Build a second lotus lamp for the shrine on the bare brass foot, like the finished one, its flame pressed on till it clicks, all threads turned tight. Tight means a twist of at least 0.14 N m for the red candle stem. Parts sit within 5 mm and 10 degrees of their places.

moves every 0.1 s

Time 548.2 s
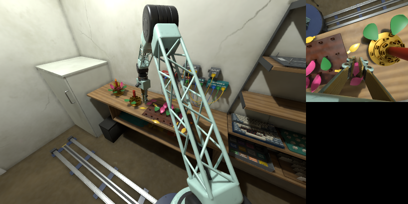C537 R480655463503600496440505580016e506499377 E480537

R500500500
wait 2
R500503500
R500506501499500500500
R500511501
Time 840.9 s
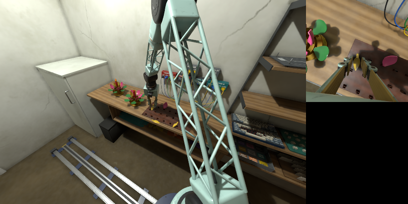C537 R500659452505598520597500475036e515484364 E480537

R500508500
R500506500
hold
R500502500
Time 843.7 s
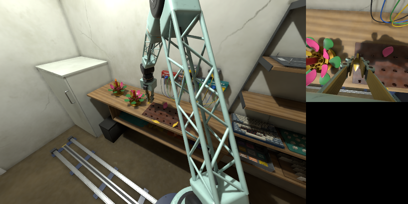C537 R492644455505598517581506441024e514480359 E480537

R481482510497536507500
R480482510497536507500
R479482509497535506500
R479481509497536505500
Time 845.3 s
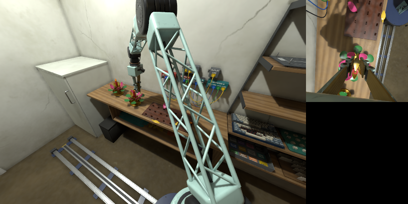C537 R463626468500600500451500413024e502492368 E480537

R499515501500500500500
R498513502
R495511503
R493510503
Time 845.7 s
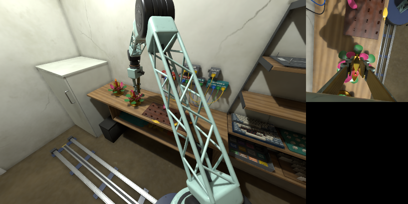C537 R462631469500600500451500413024e500494370 E480537

R492509504
R493507504
R494504504
R496502502501500501500
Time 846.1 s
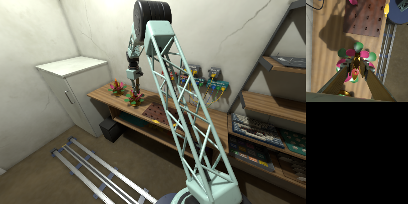C537 R459634471501600500451500413024e498497372 E480537

R498502501502499503500
R501501500504499507500
R502501499507498512500
R503500498509498516500
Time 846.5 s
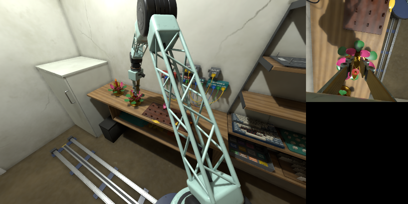C537 R459635470489599506453501412024e502493370 E480537

R503500498510498519500
R504501499510498519500
R504501499509498518500
R503502499508498516500
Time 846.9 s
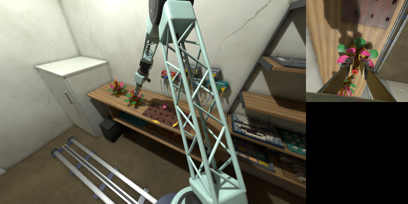C537 R460635470466592519455502411024e513485365 E480537

R503502500507498514500
R502501499507498513500
R502502500506498513500
R502502499506498512500
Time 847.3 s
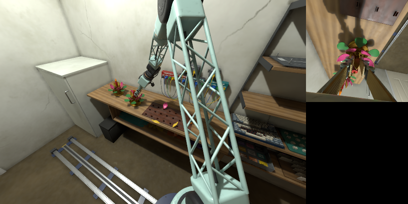C537 R461636470452584525457503410024e520483365 E480537

R502502500505498511500
R501501499505499509500
R502501501504499507500
R501500500502499505500
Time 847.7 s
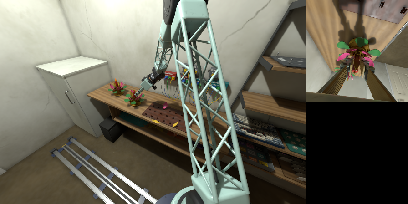C537 R462636470441574531458504409024e525484367 E480537

hold
R499500500
hold
hold
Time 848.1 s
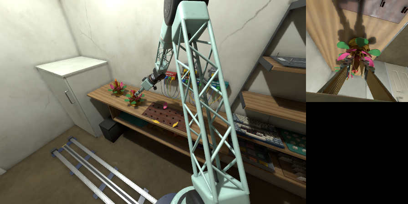C537 R462636470440574530459503409024e526485368 E480537

R504498498
R508494495501500500500
R510488494
R509482495502498498500
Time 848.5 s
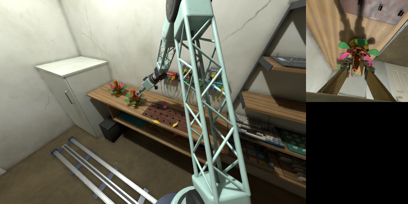C537 R465633468440573531459505409024e527483365 E480537

R511474494506493494500
R514465492512488491500
R516465491516483487500
R515470492519479484500
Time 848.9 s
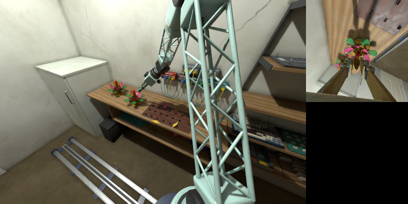C537 R470620465444576534478526406024e530474355 E480537

R513476492520476481500
R514479491520476480500
R514483491519475480500
R514485491519475480500
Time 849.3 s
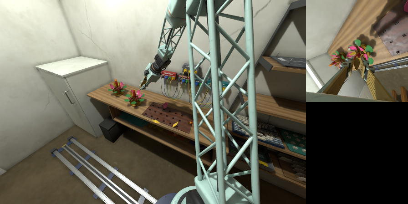C537 R476611461453579538522553418024e530466344 E480537

R514488491518475479500
R514490489517475479500
R514492489516474478500
R514495488515474478500
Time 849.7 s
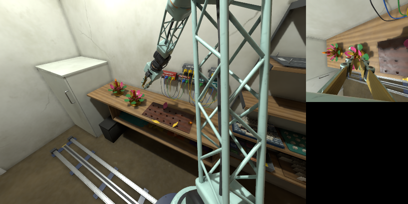C537 R482607457462582543564557448024e530461334 E480537

R513497487514474478500
R513500488513474478500
R513502488512474477500
R513503488512473477500
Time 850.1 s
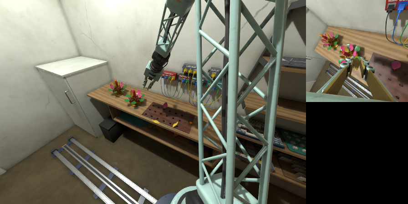C537 R487607452471584546592538488024e530457328 E480537

R512504488511473477500
R511506488510474477500
R510507488509474477500
R511509488508475477500
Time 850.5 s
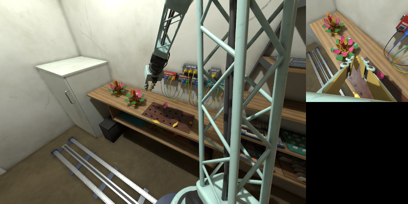C537 R492609447480585549596506529024e529455323 E480537

R510508490506478479500
R508507491505481482500
R508506493503483485500
R508506494503485486500
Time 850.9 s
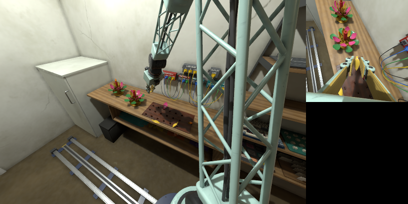C537 R495612443487585551582481554024e527455321 E480537

R506506495502486487500
R505505494502486487500
R506505494502486487500
R506505494502486486500
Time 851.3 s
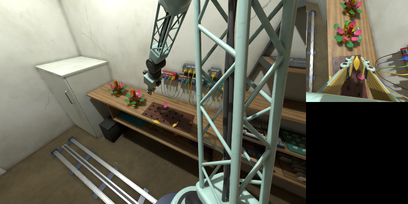C537 R497614441492585551565466567024e526455321 E480537

R507506494502485486500
R507507493502484485500
R508508492502482483500
R508509491502479480500
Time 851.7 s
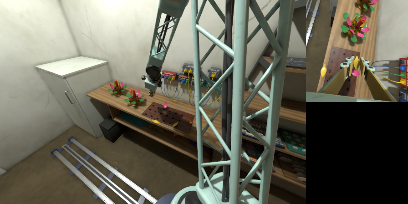C537 R500617438498585553538452579024e525455321 E480537

R510511490501476477500
R510513488501474475500
R511515488500473474500
R511515488499473474500
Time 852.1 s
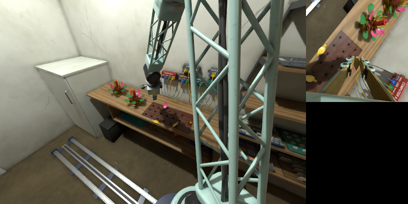C537 R504622433507583555488446584024e522456322 E480537

R512517488497474473500
R512517489497474473500
R512518489496474474500
R513520488495474474500
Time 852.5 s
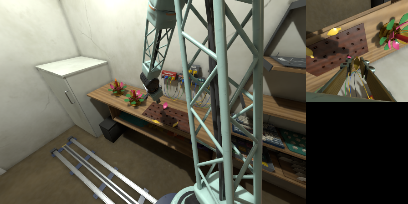C537 R509629429517581556440464571024e518458326 E480537

R514523487494475473500
R514526488494477475500
R513530489494479477500
R511533491495484482500
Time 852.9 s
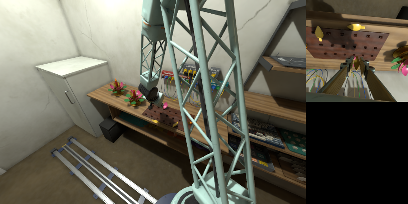C537 R515640424526579556412495548024e512463334 E480537

R508534493496490488500
R505528496497495494500
R502520499
R501511499500500499500
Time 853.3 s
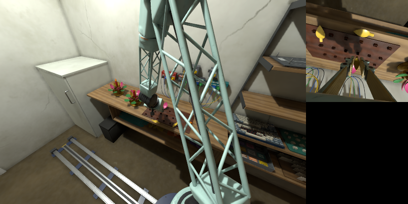C537 R516651423528578556409503542024e506471344 E480537

R500506500
R500503500
R500501500
hold
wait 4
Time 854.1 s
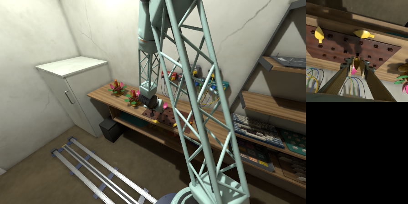C537 R516652422529578556409503542024e505472346 E480537

R500497500499500500500
R500495501498500501500
R501494502496500502500
R503496503493500504500
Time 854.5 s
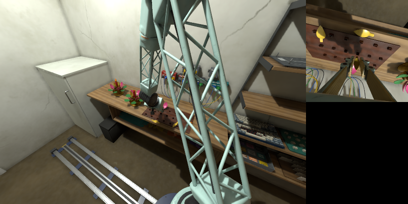C537 R517650423527580553409504542024e507471344 E480537

R503497503490501505500
R502497504489501507500
R501498504490502507500
R502499504492502506500
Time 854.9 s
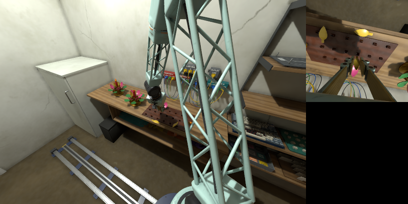C537 R518649424521589540410502543024e515467342 E480537

R501499503493502505500
R501499503493502505500
R502499502493502504500
R501499503494501504500
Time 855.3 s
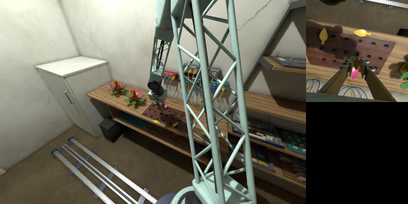C537 R518649425517594531411501546024e520467343 E480537

R502499503494501504500
R501499503493502505500
R501500503493502504500
R501501502494501504500
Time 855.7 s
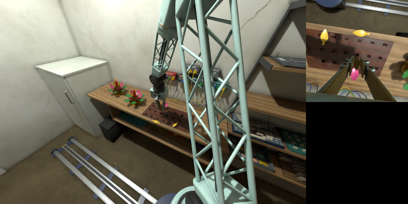C537 R519648427512597522412500548024e523468345 E480537

R500503502496500503500
R501504501
R500505501499500501500
R500504500
